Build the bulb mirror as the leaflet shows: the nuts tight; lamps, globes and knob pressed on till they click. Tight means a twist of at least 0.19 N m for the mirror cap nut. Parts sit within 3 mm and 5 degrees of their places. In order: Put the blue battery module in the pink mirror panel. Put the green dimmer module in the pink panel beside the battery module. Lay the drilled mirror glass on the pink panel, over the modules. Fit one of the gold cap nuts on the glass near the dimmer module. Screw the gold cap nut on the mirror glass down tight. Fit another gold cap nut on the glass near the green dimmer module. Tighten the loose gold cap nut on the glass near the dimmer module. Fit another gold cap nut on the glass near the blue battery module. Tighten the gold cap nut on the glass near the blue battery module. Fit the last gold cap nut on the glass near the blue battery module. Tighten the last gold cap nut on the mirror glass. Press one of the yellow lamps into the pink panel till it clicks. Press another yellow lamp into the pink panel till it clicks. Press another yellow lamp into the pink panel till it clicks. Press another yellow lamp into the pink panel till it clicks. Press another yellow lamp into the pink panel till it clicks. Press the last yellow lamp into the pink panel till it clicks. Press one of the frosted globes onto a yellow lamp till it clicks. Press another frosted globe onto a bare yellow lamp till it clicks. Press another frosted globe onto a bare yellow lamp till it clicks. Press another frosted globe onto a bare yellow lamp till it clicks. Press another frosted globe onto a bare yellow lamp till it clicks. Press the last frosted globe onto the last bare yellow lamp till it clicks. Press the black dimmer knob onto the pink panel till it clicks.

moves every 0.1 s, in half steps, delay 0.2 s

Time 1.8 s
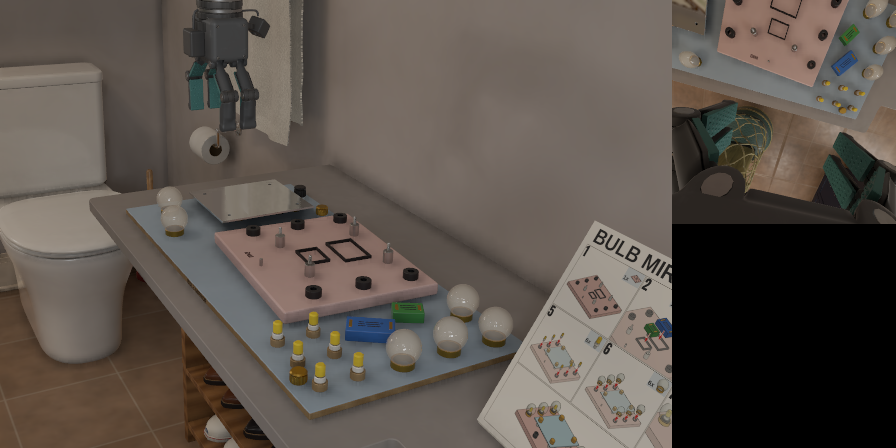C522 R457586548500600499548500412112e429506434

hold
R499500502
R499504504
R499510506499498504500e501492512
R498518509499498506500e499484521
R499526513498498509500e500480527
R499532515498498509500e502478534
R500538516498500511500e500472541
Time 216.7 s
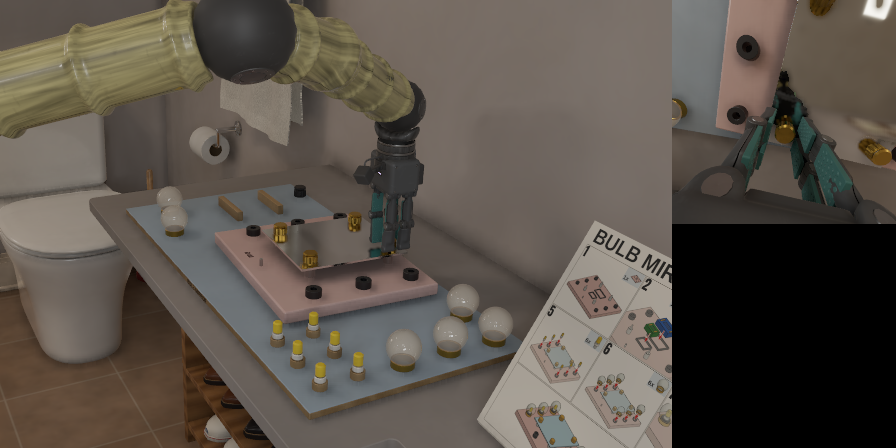C522 R524646587500600499458500591021e471543489

R500500498500506500500
R500500498500540500491e492470518
R500500498500582500500
R500500498498604500500
R500500498498608500500
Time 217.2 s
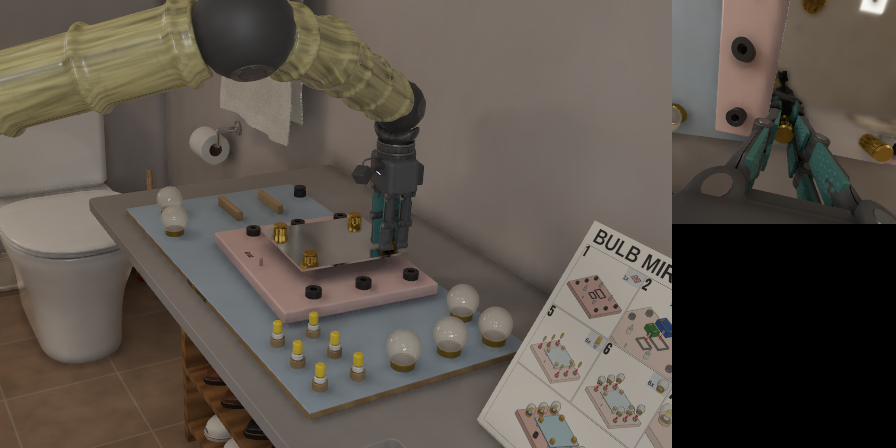C522 R524646587499600500477500597021e470538491

R500500498498608500500e488468526
R500500498498608500500
R500500498498610500500e487468530
R500500498498612500500
R500500498498612500500e484464537
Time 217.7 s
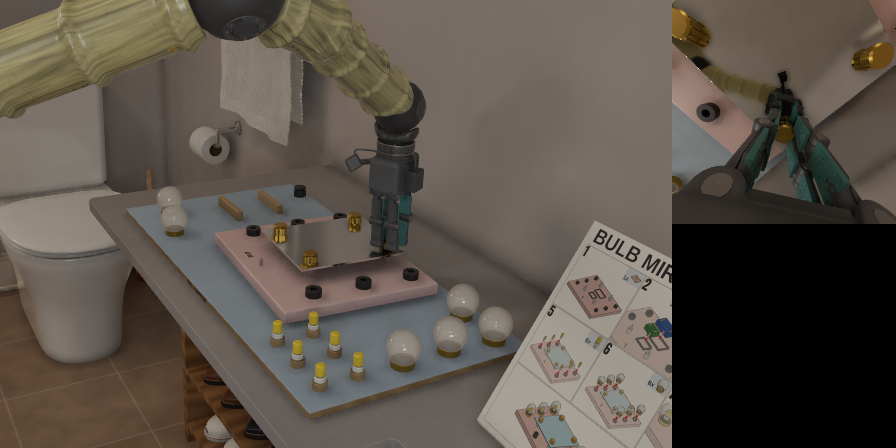C522 R524646587500600500569500572020e467529498

R500500498498614500500
R500500500498614500500e482466543
R498500500498612500500
R498500500498612500500
R498500500498614500500e476466555
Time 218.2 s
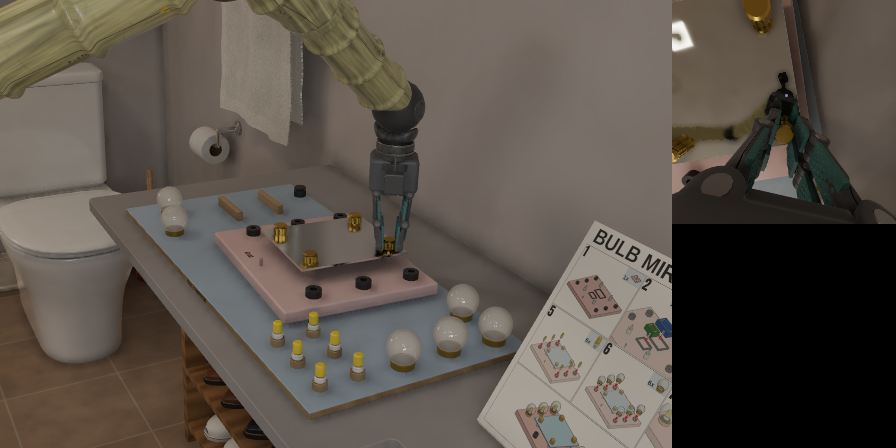C522 R524646587500600500597500476020e462520508

R498500500499612502500
R498500500499612502500
R498500500498612500500
R499500502498612500500e470476565
R497500503498614500500
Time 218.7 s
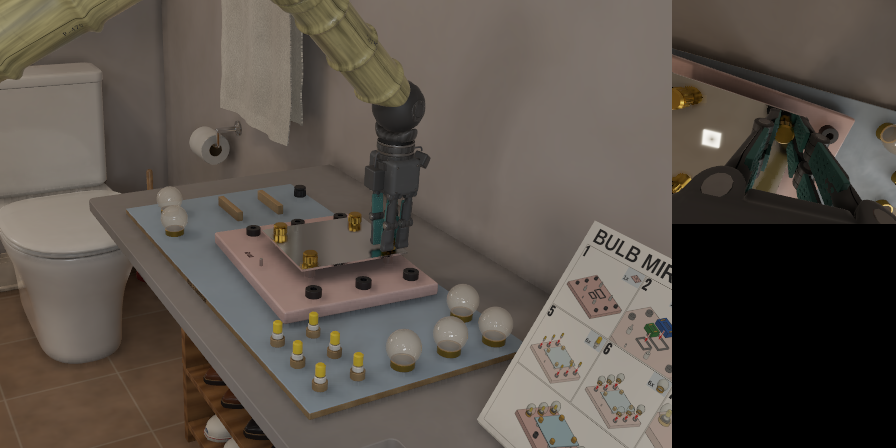C522 R524646586500600500528500404020e455512523

R497500503498612500500
R497502503498612500500e467486570
R497502503498614500500
R497502503498612500500
R497502503498612500500
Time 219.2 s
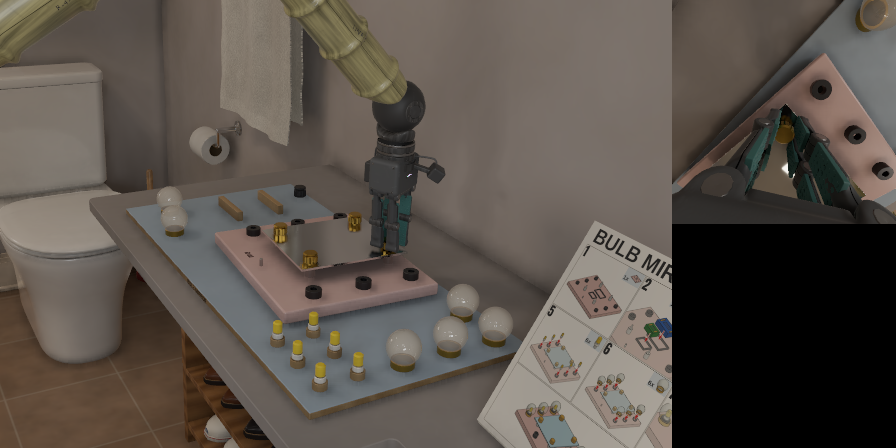C522 R524646586500600500431500428020e447507541

R497502503498612500500e467502570
R497502503498614500500
R497502503498614500500
R497502503498612500500
R497504503498612500500e467520568
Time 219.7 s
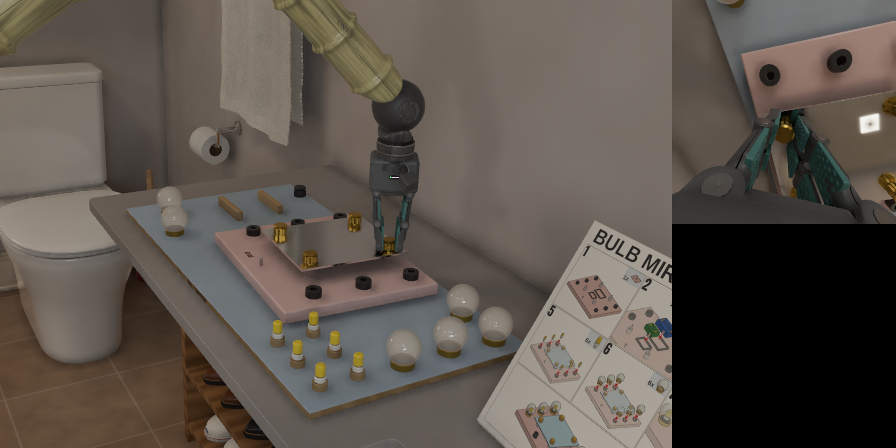C522 R524646586500600500403500524020e438508559

R497504503498612500500
R497504503500584500500
R497504503500538500500
hold
hold
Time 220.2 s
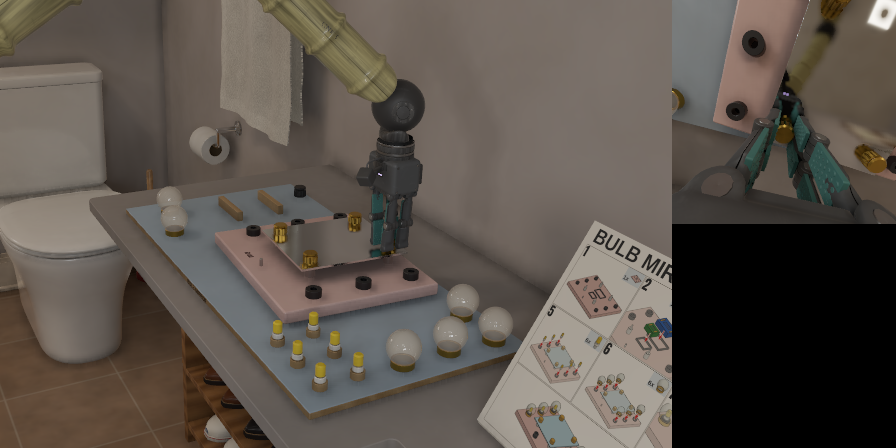C522 R524645586500600499458501591020e431512572

R497502503500498500511
hold
hold
R500500498
R500500498500488500500
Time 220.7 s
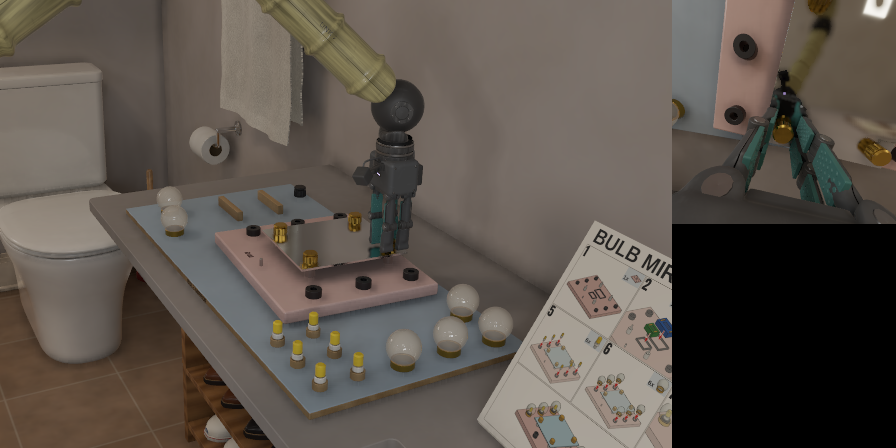C522 R524646587500600499459501591032e431512573

R500500498500448500500
R500500500498410500500
R500498500500392500500
R500498500500388500500e536482428
R498498500500386500500
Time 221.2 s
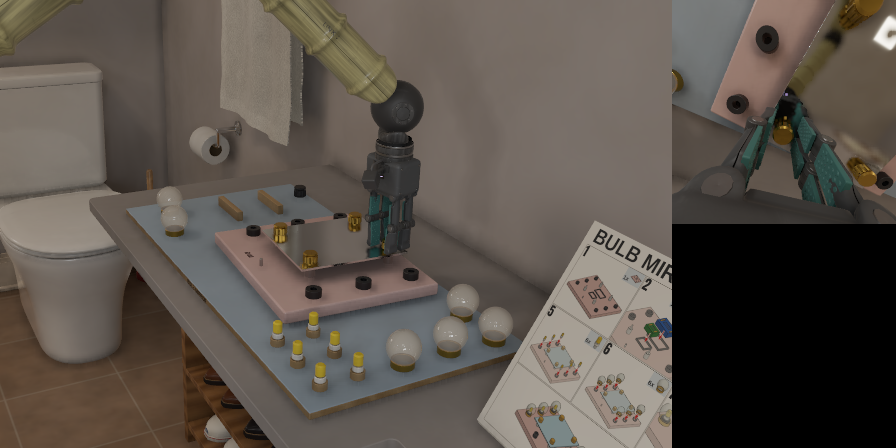C522 R524646586500600499423501564032e435509564

R499498502500388502500
R500498502500388502500
R500498500500386500500
R498498500500388500500e534502428
R500498498500390500500
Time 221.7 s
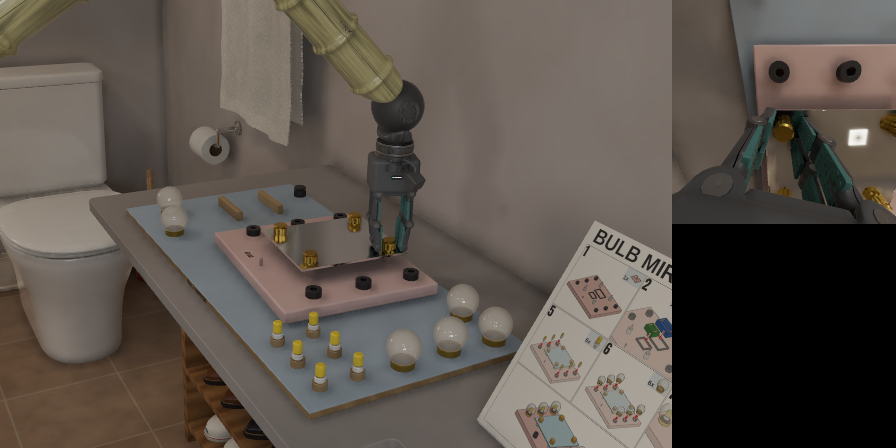C522 R524646587500600499407499464032e444507546

R501498498500390500500
R498500500500388502500
R499498502500388502500e533520430
R500498502500386500500
R500500500500388500500
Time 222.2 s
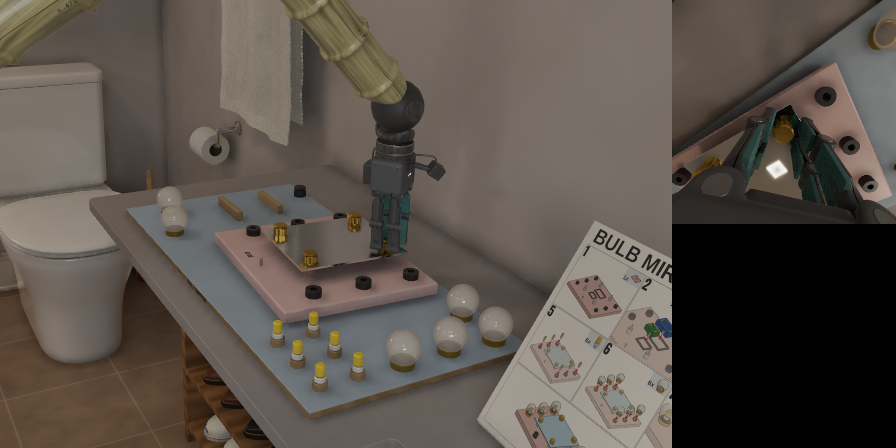C522 R524646587500600499484499401032e453510528

R498500500500388500500e530530435
R500498498500390500500
R500498498500388502500
R498500500500388502500
R499500502500388500500e523536451
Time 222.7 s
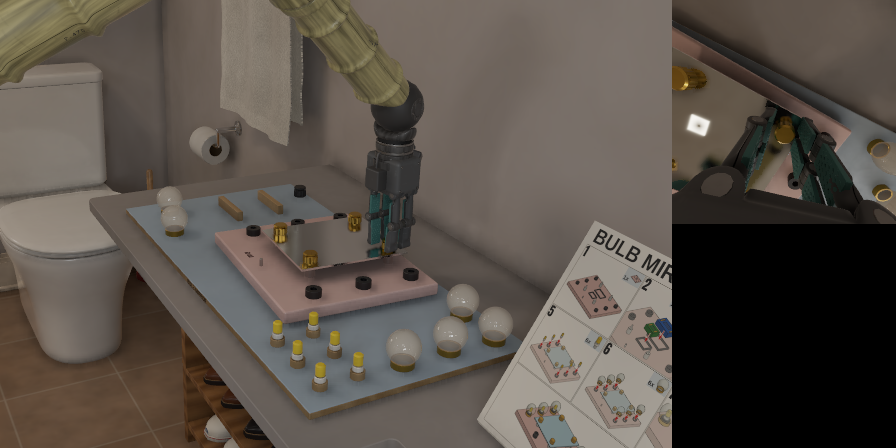C522 R524646586500600499577499437032e461518512

R500500500500388500500
R500500498500388500500
R500500498500388500500e519538458
R498498500500388500500
R498500500500390500500
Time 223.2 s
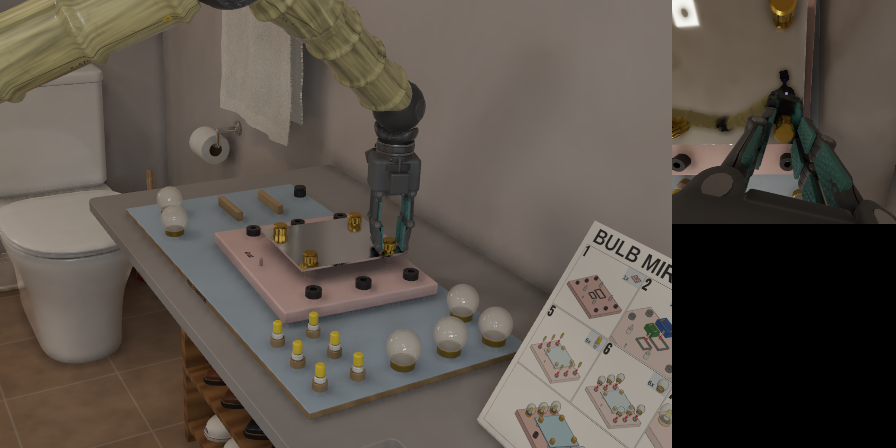C522 R524646586500600499597500525032e465525503

R499498502500392502500
R500498502500392500500e512534472
R500500500500392500500
R498500499500392500500
R498500500500396500500e509528479
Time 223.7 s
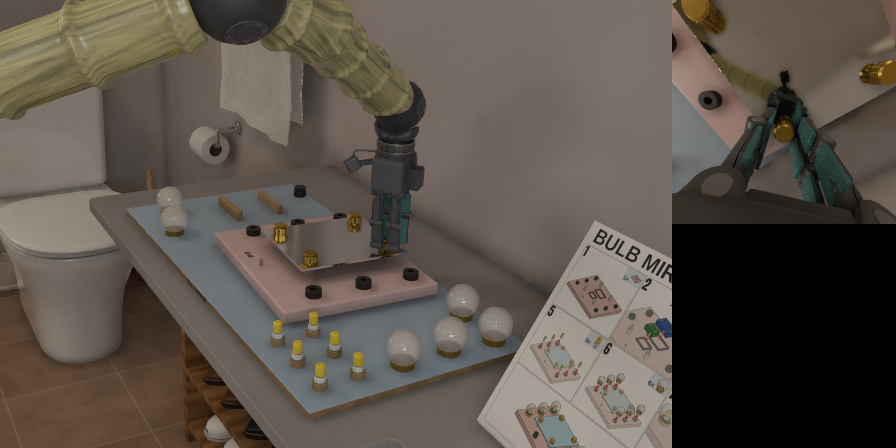C522 R524646587500600499519501598032e469536493

R499498502500428500500
R500500500500470500500
hold
hold
R498498500500500500482
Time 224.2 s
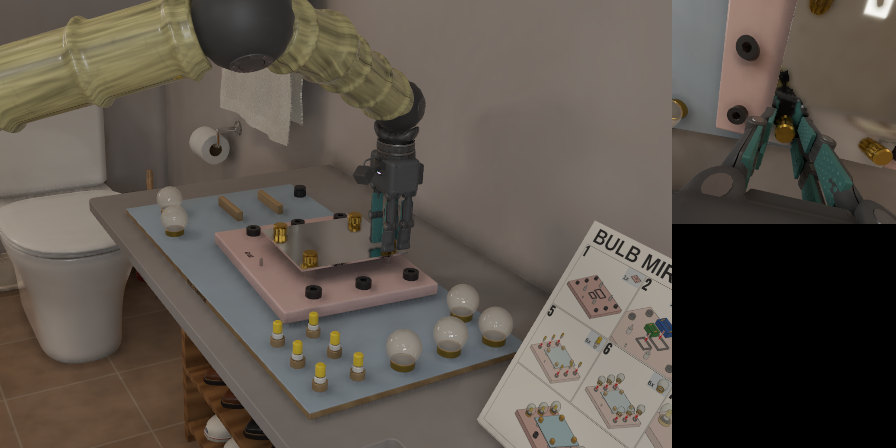C522 R524646587500600499458501591032e471540490

hold
hold
R500498500
R500498498500504500500
R500498498500536500492
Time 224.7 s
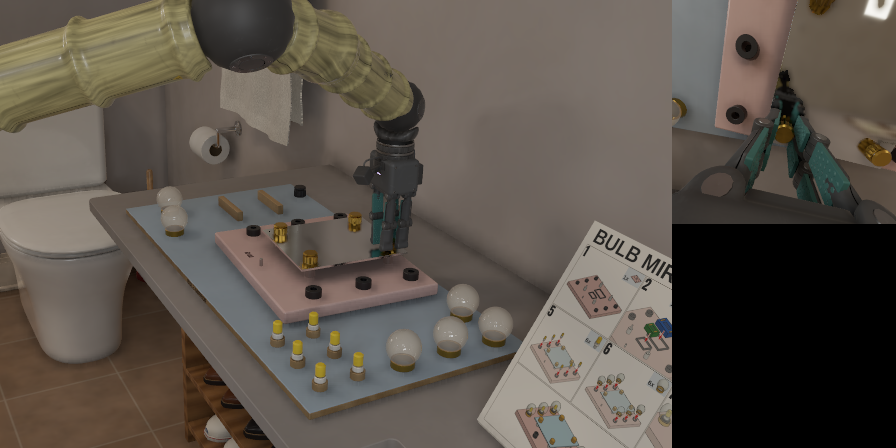C522 R524646587500600499458501591021e471540490

R500498498500578500500
R500498498500600500500e494478516
R500498498500606500500
R500498498500606500500
R500498498500606500500e489470523
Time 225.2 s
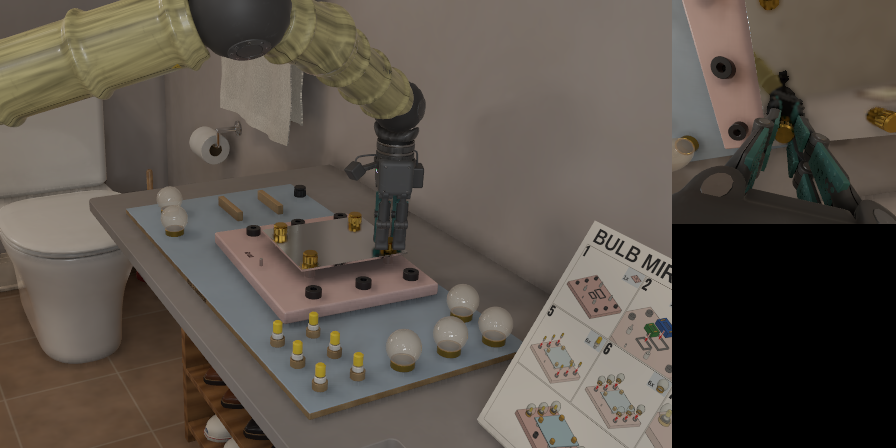C522 R524646587500600499514501599020e469535494

R500498498500608500500
R500498498498608500500e486468528
R500498500498608500500
R500498500498608500500e484468535
R498498500498606500500
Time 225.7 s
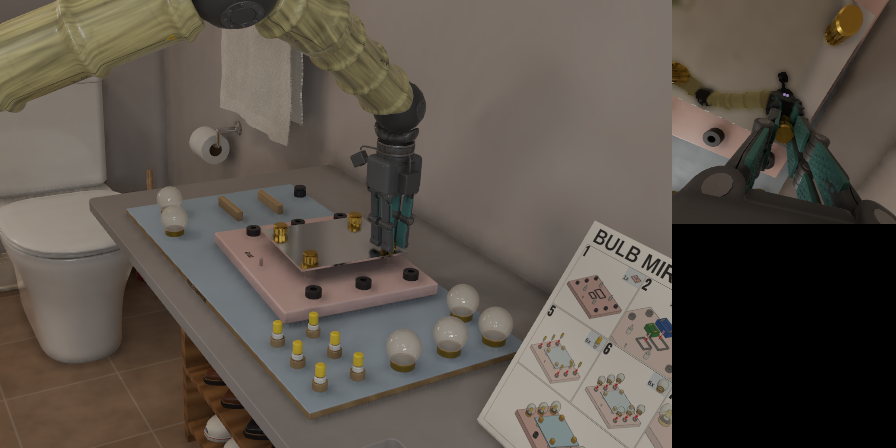C522 R524646587500600500590500543020e466527501

R498498500498606500500
R498498500498606500500e480466546
R498498500498606500500
R498498500498606500500
R499500502498606500500e476470553
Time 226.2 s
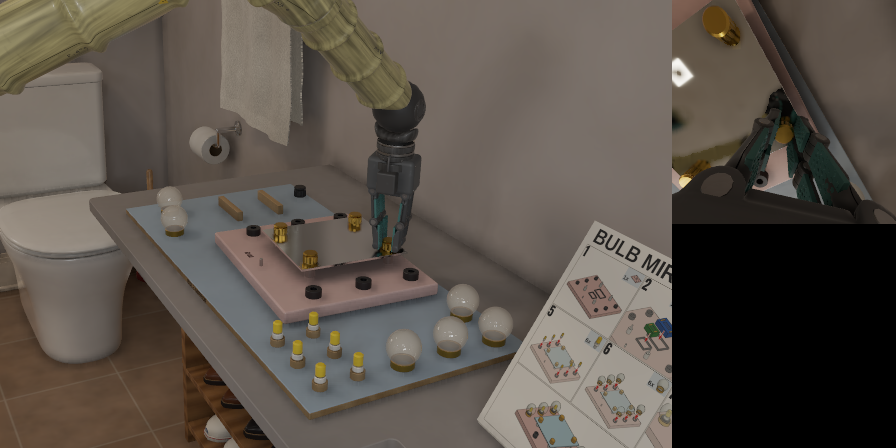C522 R524646586500600500586500448020e461518512

R499500502498604500500
R499500502498604500500
R499500502498606500500e471476558
R497500503498606500500
R497500503498606500500
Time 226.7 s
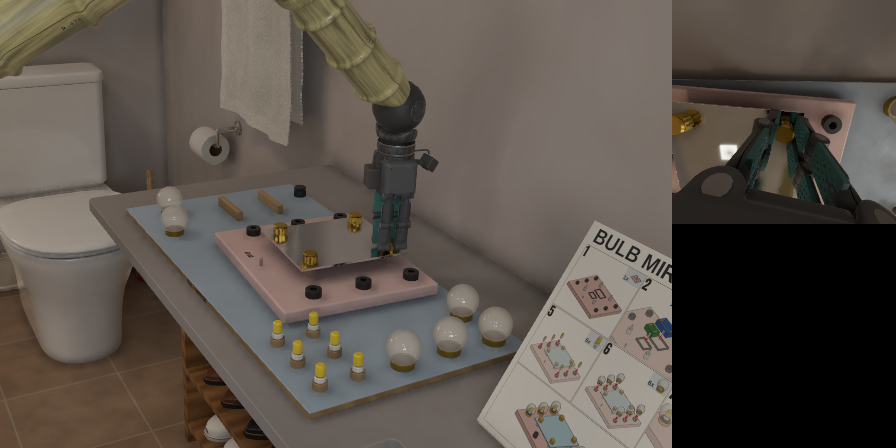C522 R524646586499600500505500400020e454511526

R497500503498606500500
R497500503498606499500e470488565
R497500503498606500500
R497500503500604500500
R497500503500604500500
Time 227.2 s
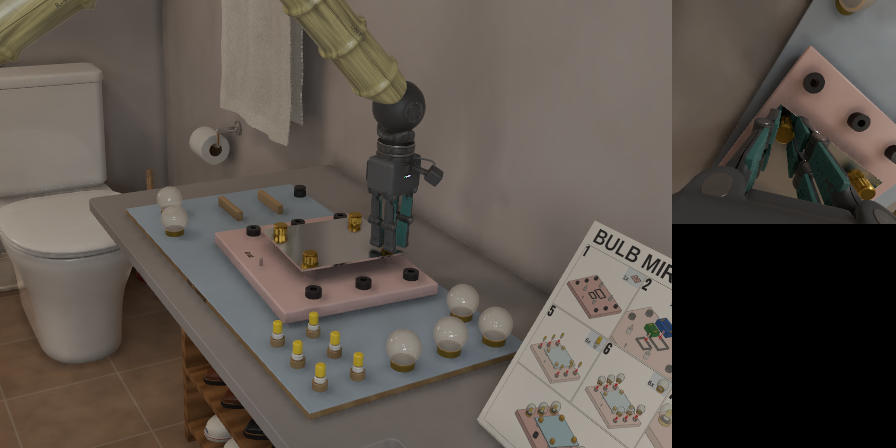C522 R524646586500600499419500442020e446507542

R497502503498606500500
R497502503498604500500
R497502503498586500500e474510554
R497502503498562500500
R497502503500544500500
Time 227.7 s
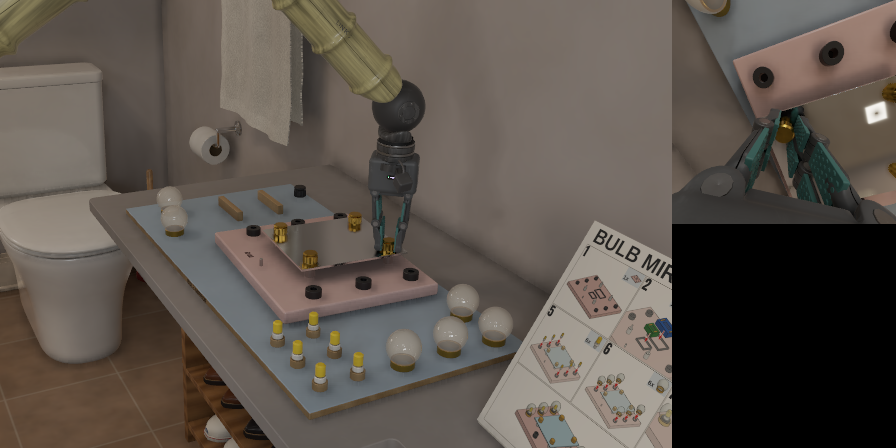C522 R524646586500600500403500525021e439508557

R497502503500534500500
R497502503500520500500
hold
hold
R497502503500518502500
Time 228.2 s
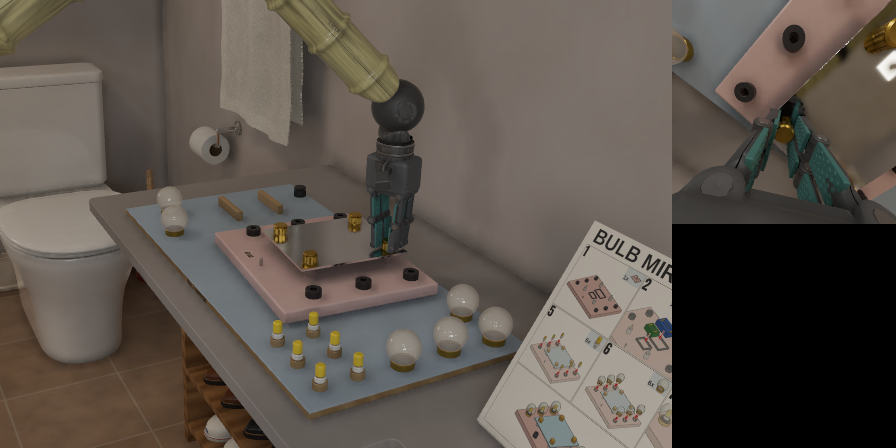C522 R524646586500600499419501559021e436509564

R497502503500532502500
R497502503500534500500
R497502503500528500500
R496502501500518500500
R497502503
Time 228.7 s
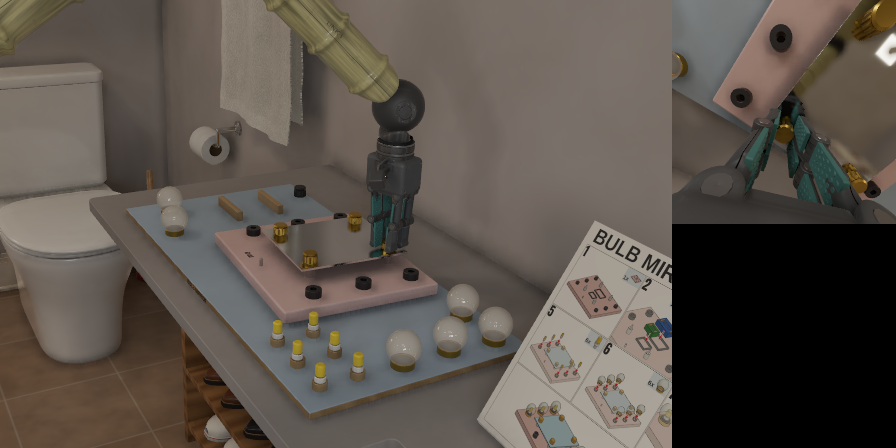C522 R524646586500600499431501572021e434510567

hold
hold
R497502503500526502500
R497502503500550502500
R497502503500544500500e479518542
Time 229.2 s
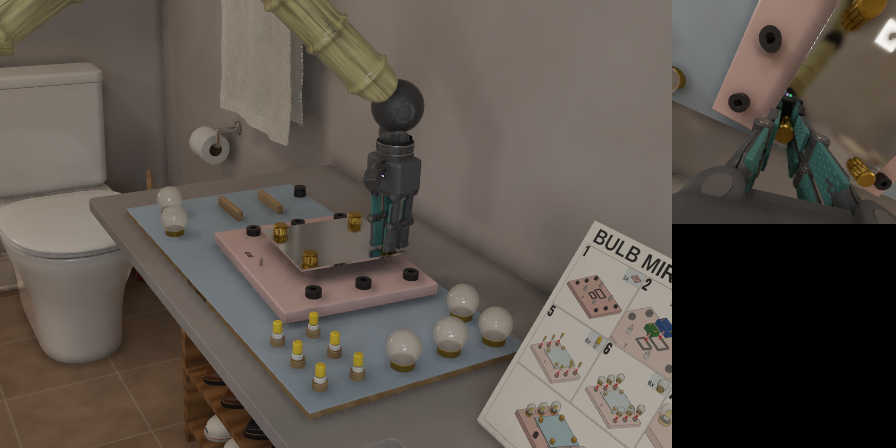C522 R524646586500600499436501577021e433510568

R497502503500528500500
R497502503500514500500e489510523
hold
hold
hold
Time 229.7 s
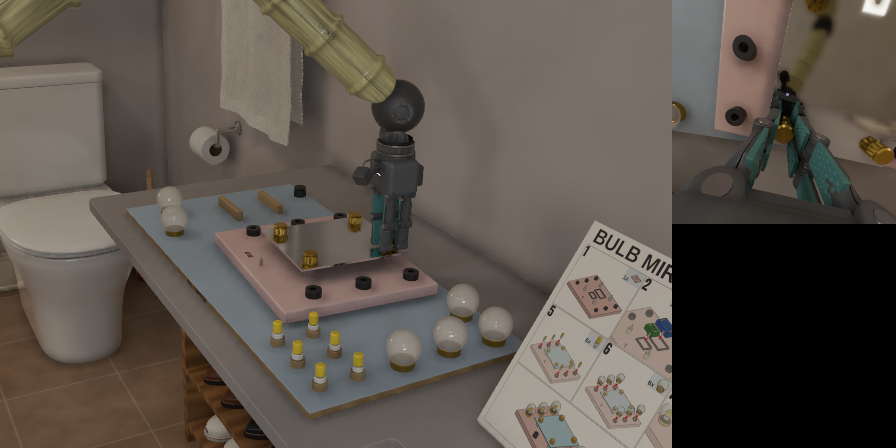C522 R524646586500600499462501592021e430513576

R497502503500512502500e490510519
R497502503500520502500e484520535
R497502503498516500500
R496502501
R497502503
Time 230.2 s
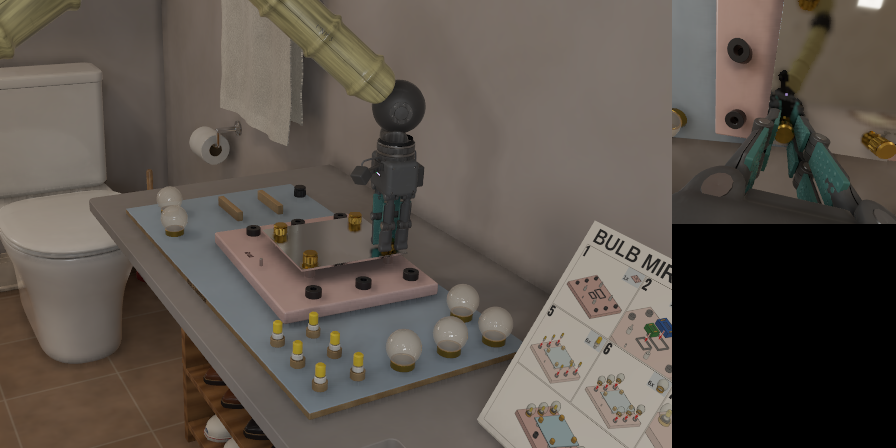C522 R524646586500600500470500595021e427516580

hold
R497502503500500502511
hold
hold
hold
hold
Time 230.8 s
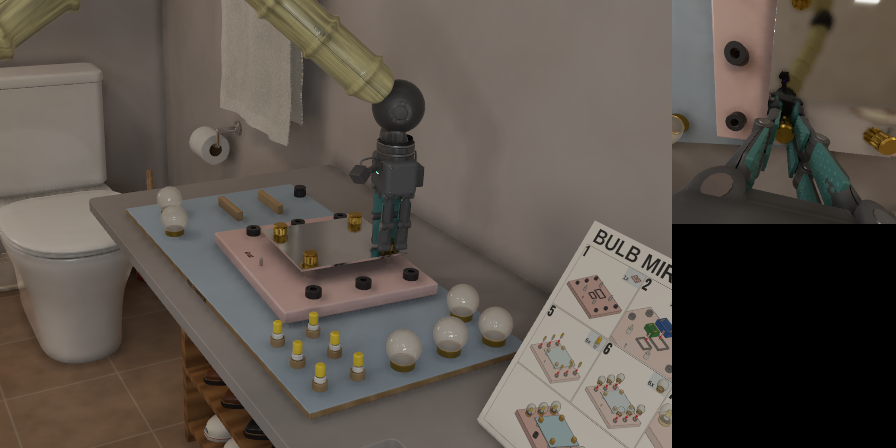C522 R524646586500600499472501596020e427516581

hold
R499500496500492500500
R499500496500460500500
R500500498500426500500
R500498500500410500500
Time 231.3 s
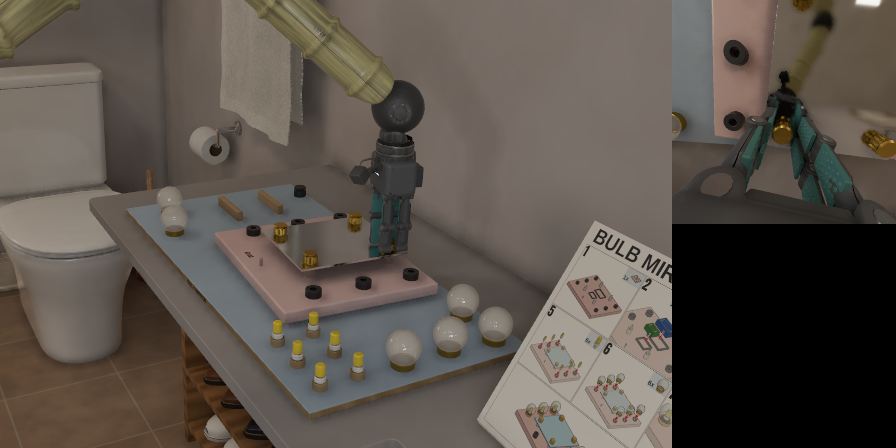C522 R524646586500600499461501592032e428515579

R500498500500408500500
R499498502500406500500
R498498500500412500500
R500498502502446500500
R500498502502480500500
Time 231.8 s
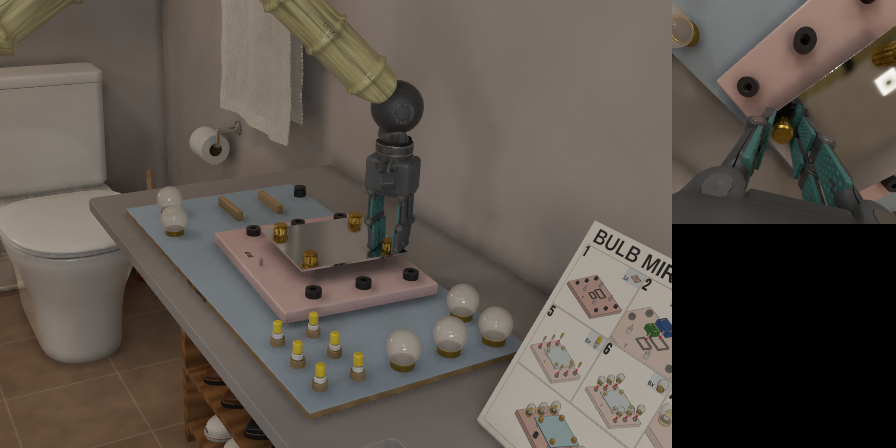C522 R524646586500600499405501532032e434510567

hold
R498500500
hold
R500500498
hold
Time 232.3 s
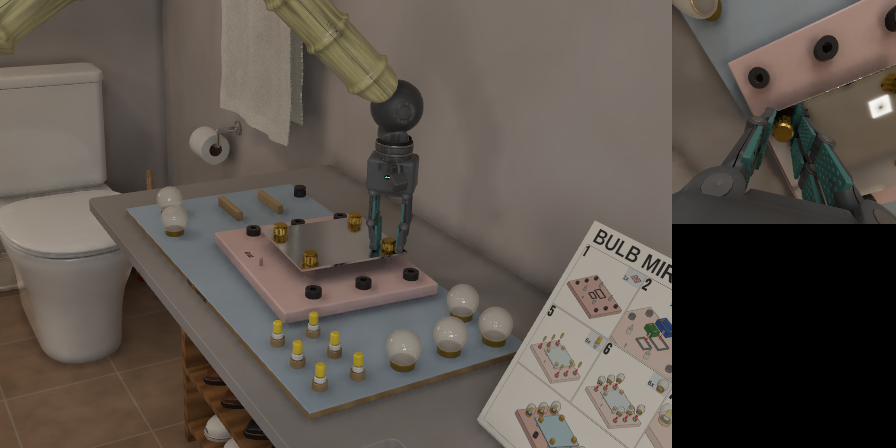C522 R524646587500600499403500523032e435509565

R500500502
hold
R498500500
hold
hold
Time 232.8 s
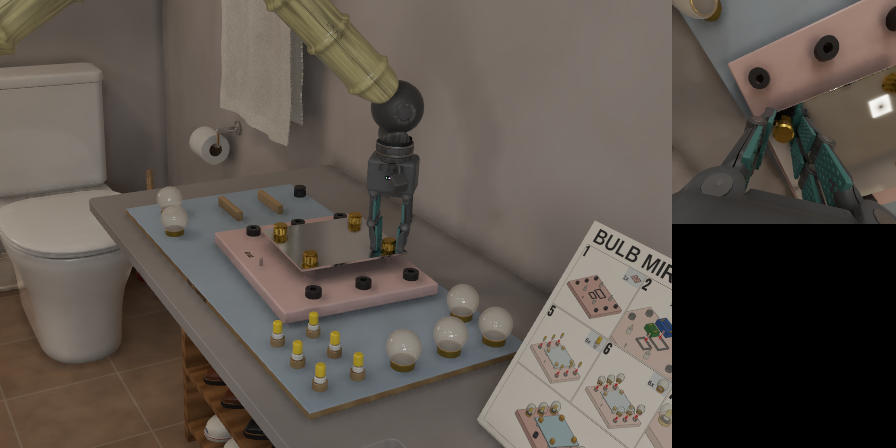C522 R524646587500600499403500523032e435509565

R500498500500500500482
hold
R500500500
hold
R496500501500508500500
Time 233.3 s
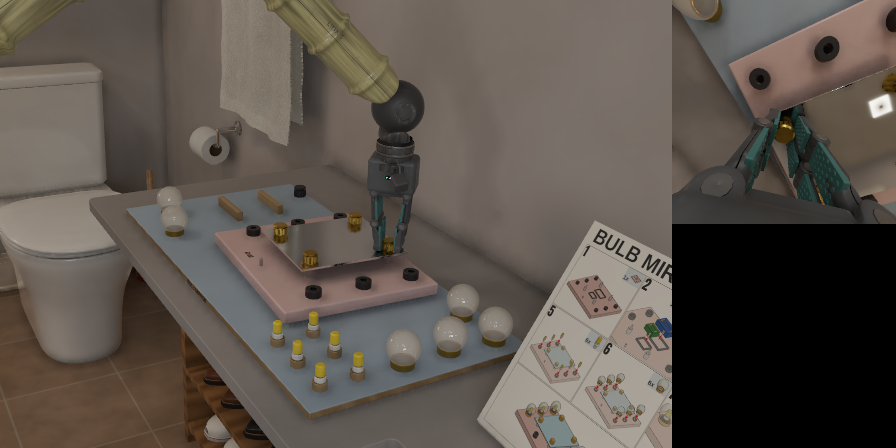C522 R524646586500600499403500523021e435509565

R496500501500524500500
R496500501500532500490
R497500503498530500500
R497500503499522502500
R497500503500512502500
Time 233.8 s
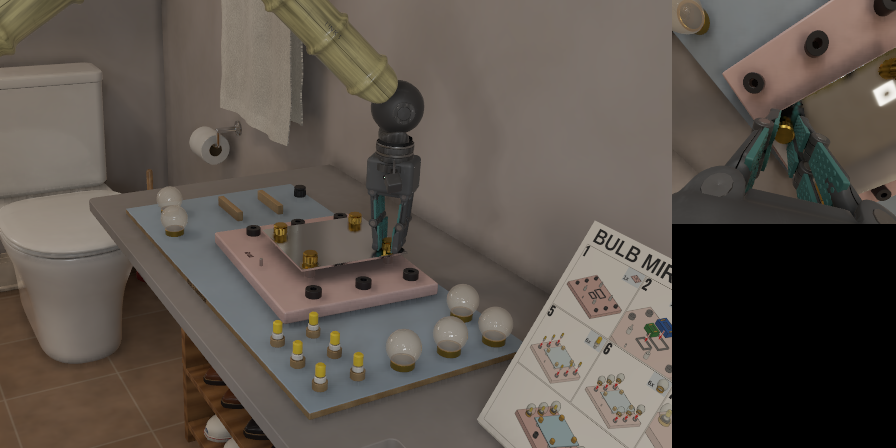C522 R524646586500600499408501540020e433510568

hold
hold
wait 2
R497500503500518500500
R497500503500532500500
R497500503500534500500
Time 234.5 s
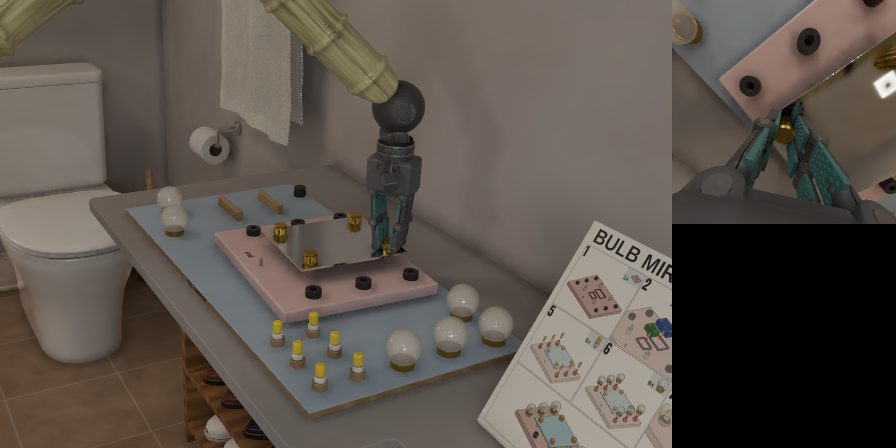C522 R524646586500600499411500545020e433511569

R497500503500528500500
R497500503500520500500
hold
hold
R497500503500504500512
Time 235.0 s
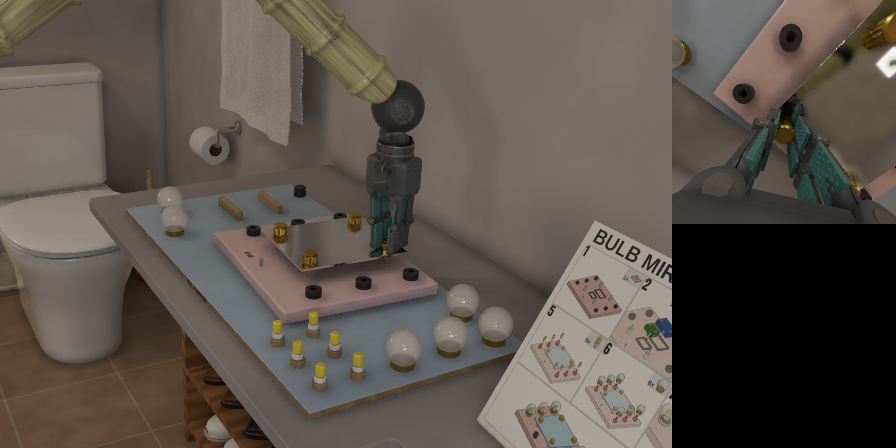C522 R524646586500600499422501562022e431512573

hold
hold
R500500498
R501496496
R499480494e499484486
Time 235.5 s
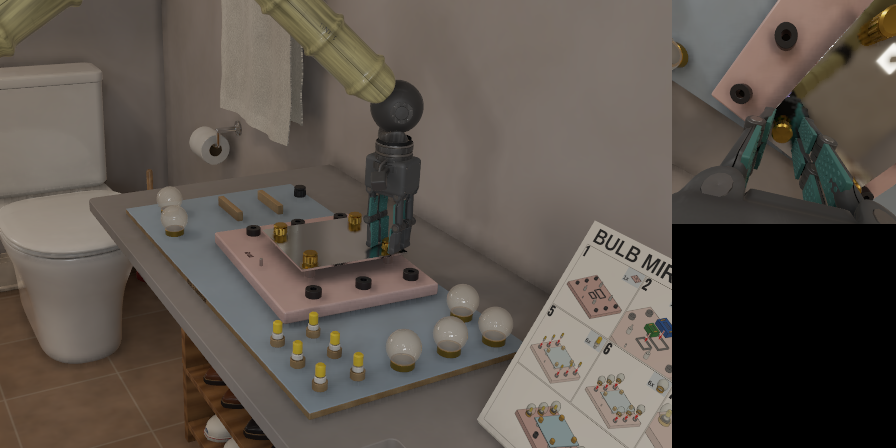C522 R524646587500600499422501563034e431512573

R498460490500500500492e491472481
R493454473e488466476
R490462449500498500500e491464469
R486484423500496502500e500464457
R484498405500494502500
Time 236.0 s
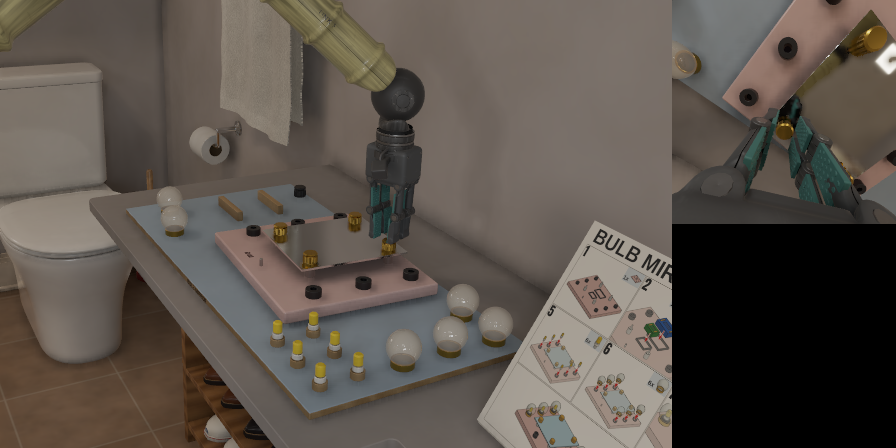C522 R523639584500600499423501563026e429507569

R481506396500492500500
R481506396500494500500
R479506396500494500500
R481508394500494500500
R480508392498494500500
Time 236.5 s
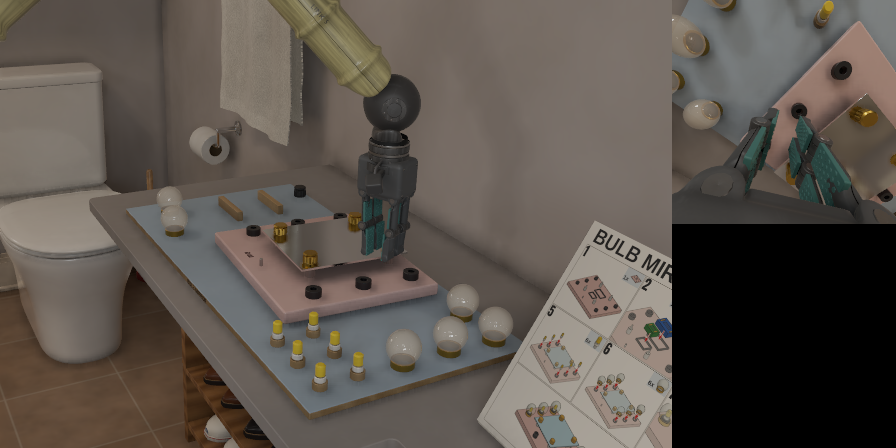C522 R518639556500600500419500559026e432496552

R480506392498494500500
R481506394498494500500
R481504394500494500500
R481506394500494500500e512484421
R482506397498494500500e511486423
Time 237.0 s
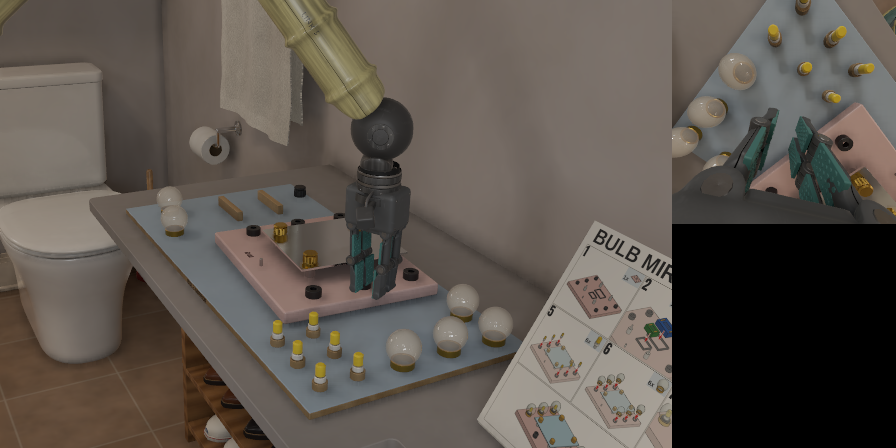C522 R513641527500600499416500554026e435491533

R483508410498494500500e507492437
R485508428
R491514455498498500500
R495520479
R498516492
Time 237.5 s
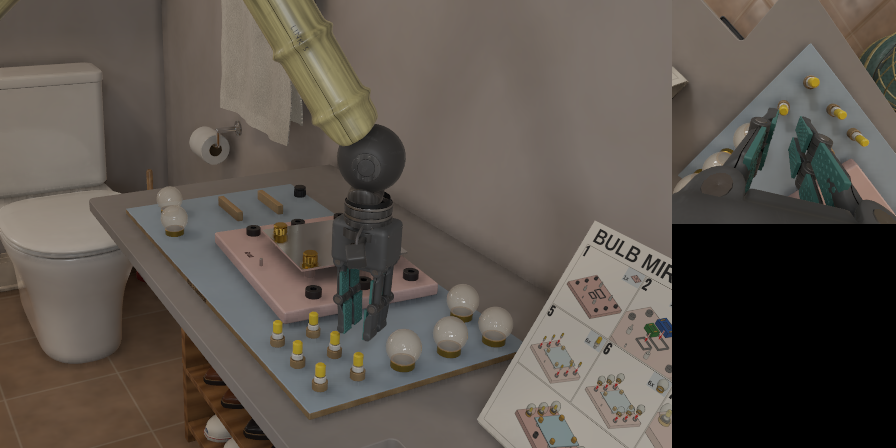C522 R509643504500600500414500550026e438489517

R500504498500500500500
hold
R498498500
hold
R499500502
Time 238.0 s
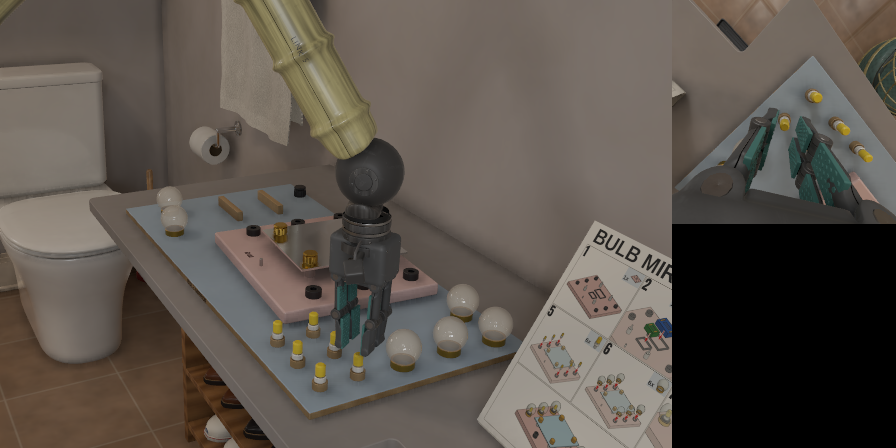C522 R509645502500600499413500550026e439490516

R499498504
R499498504
hold
R499500502
hold
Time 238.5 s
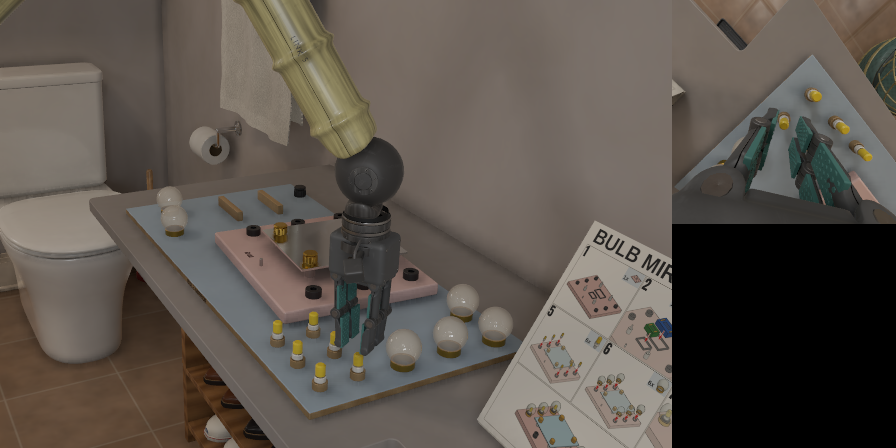C522 R509645502500600499413500550026e439490516

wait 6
R500498498
hold
hold
hold
R500518500
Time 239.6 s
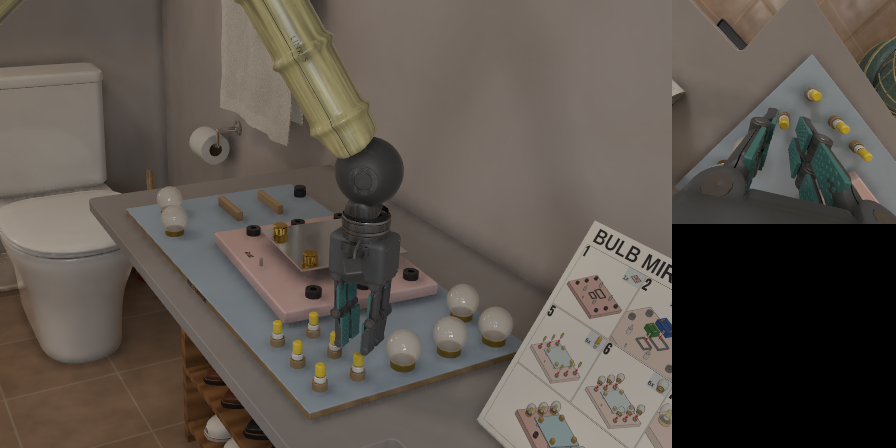C522 R509645502500600499413500550026e439490516

R502538500
R502544500
R502534500
R498516500
R496504501
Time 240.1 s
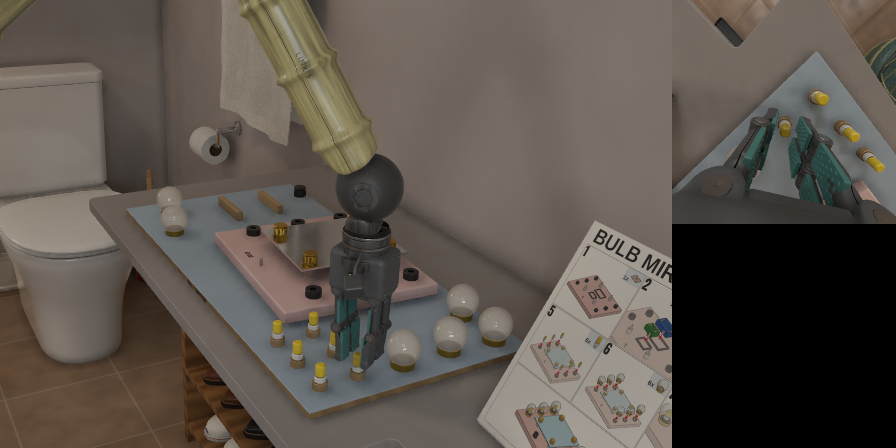C522 R509653502499600499413500550026e444495516

hold
R500500500
R500500500500500500474
hold
hold
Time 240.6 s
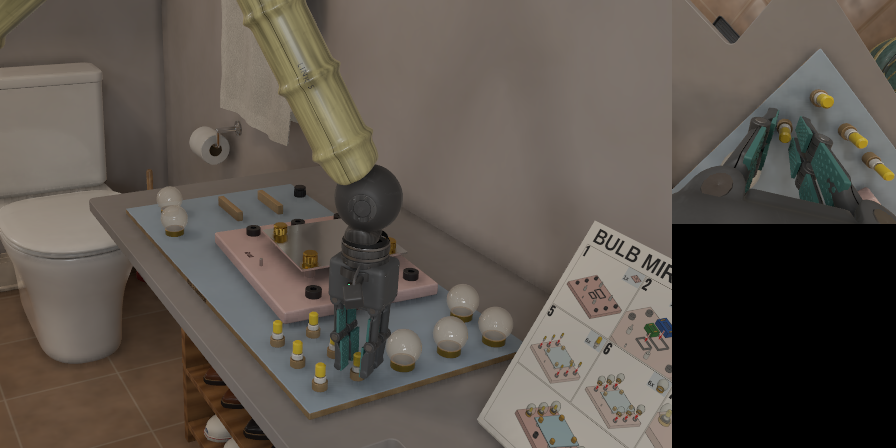C522 R509654502500600499413500550026e444496516

R500498500
R500496500
R500476500
R503454503
R507440519
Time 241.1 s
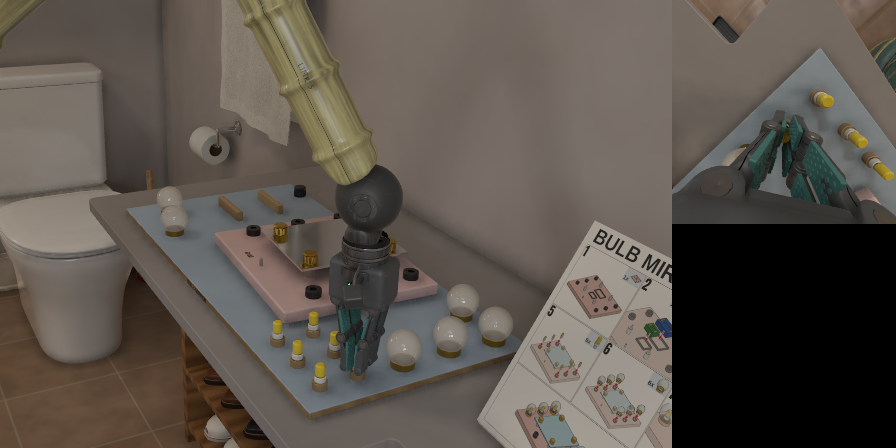C522 R509654502499600499413500550007e443495516

R512438542e468472530
R523456571e478488546
R530476590e492506560
R534492601
R535496603
